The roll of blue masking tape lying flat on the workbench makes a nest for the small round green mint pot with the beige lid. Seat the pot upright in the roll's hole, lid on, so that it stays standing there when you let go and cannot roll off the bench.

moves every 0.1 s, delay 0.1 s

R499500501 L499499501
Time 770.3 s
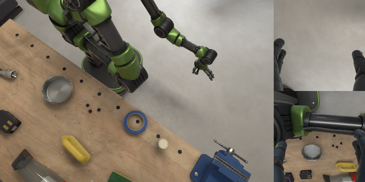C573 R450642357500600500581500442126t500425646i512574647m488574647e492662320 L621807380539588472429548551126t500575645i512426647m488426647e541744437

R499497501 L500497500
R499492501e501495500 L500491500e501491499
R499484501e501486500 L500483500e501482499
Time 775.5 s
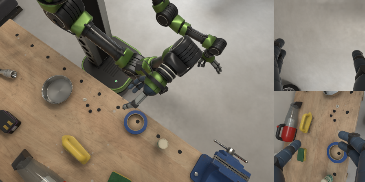C573 R493651293432570479522547586072t500455646i512544647m488544647e496692344 L621777380539588472429548551126t500575645i512426647m488426647e541714437

R536531466514476506500
R536530466514476506500
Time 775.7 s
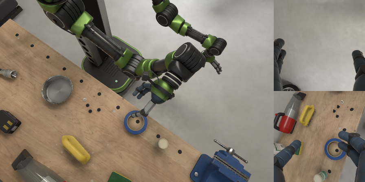C573 R499656288432569476509541591072t500455646i512544647m488544647e495693344 L621777380539588472429548551126t500575645i512426647m488426647e541714437

R536530466513477506500
R536531466513477506500
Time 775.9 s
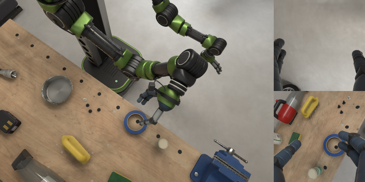C573 R505661283433569473497534594072t500455646i512544647m488544647e494694343 L621777380539588472429548551126t500575645i512426647m488426647e541714437

R536531466513477506500
R535531467513477506500
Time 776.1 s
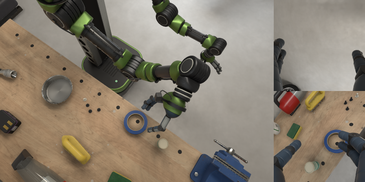C573 R510665277434569470484527595072t500455646i512544647m488544647e494694343 L621777380539588472429548551126t500575645i512426647m488426647e541714437

R535531467513477505500
R534531468513477505500
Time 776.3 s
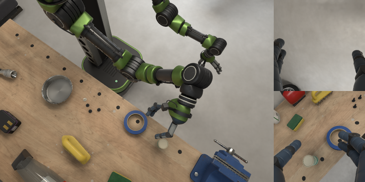C573 R516670272435568467472519594072t500455646i512544647m488544647e493694342 L621777380539588472429548551126t500575645i512426647m488426647e541714437

R532528470512478505500
R528525473511480504500
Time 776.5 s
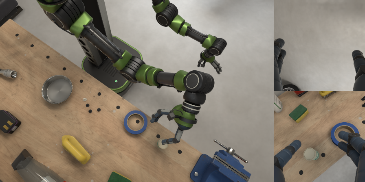C573 R521675267437569464461511591072t500455646i512544647m488544647e493693340 L621777380539588472429548551126t500575645i512426647m488426647e541715437

R522520479509484503500
R516515484507488502500
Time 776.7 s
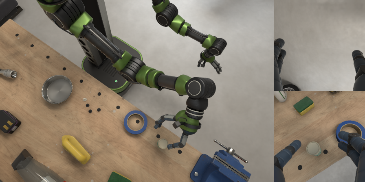C573 R526680262439570462451504587072t500455646i512544647m488544647e493692339 L621777380539588472429548551126t500575645i512426647m488426647e541715437

R510508490
R504504495502496500500
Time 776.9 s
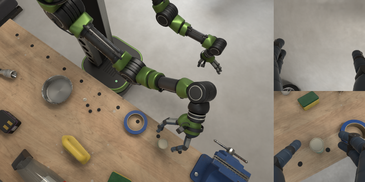C573 R529682260440570461446500584072t500455646i512544647m488544647e493691338 L621777380539588472429548551126t500575645i512426647m488426647e541715437

hold
hold
